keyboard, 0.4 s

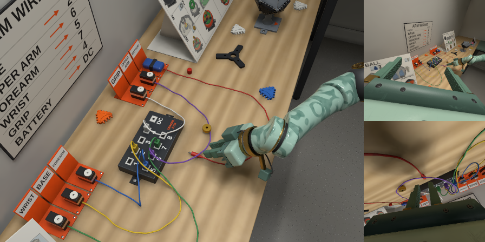R 49 766 449, -65 71 28, -54 -17 -82, 22. L -82 422 -36, -32 24 92, 94 18 29, 110. Base. Camera 826, -3 82 58, 100 4 0

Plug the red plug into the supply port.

R> f7 i7 q8 l3
